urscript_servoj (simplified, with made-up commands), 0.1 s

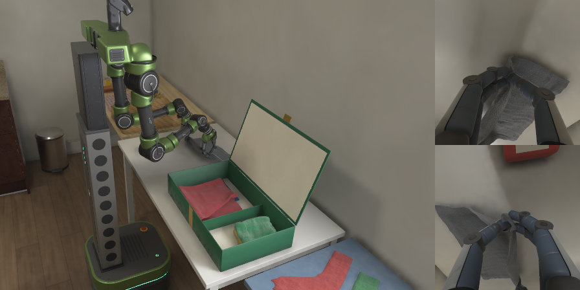R joints -22 1 105 -16 -68 -156, 508 -81 77, 0 0 -100, -100 2 0, 1, tips 0 -5 145, 12 10 148, -12 15 144. L joints -6 -5 108 -18 -68 -152, 494 214 63, -1 0 -100, 93 36 -1, 0, tips 0 9 145, 12 -6 146, -12 -6 146. Torso joints 678. Base. Camera -389 -1829 1185, 42 77 -47, 89 -46 5
right: servoj([-0.3805, 0.0133, 1.8297, -0.2752, -1.1946, -2.7300])
right: rq_move(253)
right: set_thumb([0.000, -0.005, 0.145])
right: set_index([0.012, 0.010, 0.148])
right: set_middle([-0.012, 0.015, 0.144])
left: servoj([-0.0962, -0.0786, 1.8882, -0.3183, -1.1898, -2.6535])
left: rq_move(255)
left: set_thumb([0.000, 0.009, 0.145])
left: set_index([0.012, -0.006, 0.146])
left: set_middle([-0.012, -0.006, 0.146])
set_torso([0.678])
set_base([0.000, 0.000, 0.0000])

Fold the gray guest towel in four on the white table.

right: servoj([-0.3654, 0.0512, 1.7809, -0.2494, -1.2029, -2.7547])
right: rq_move(255)
right: set_thumb([0.000, 0.024, 0.126])
right: set_index([0.012, -0.017, 0.133])
right: set_middle([-0.012, -0.001, 0.137])
left: servoj([-0.0941, -0.0492, 1.8617, -0.3135, -1.2096, -2.6625])
left: set_thumb([0.000, -0.020, 0.127])
left: set_index([0.012, 0.016, 0.134])
left: set_middle([-0.012, 0.017, 0.134])
set_base([0.000, 0.000, 0.0001])
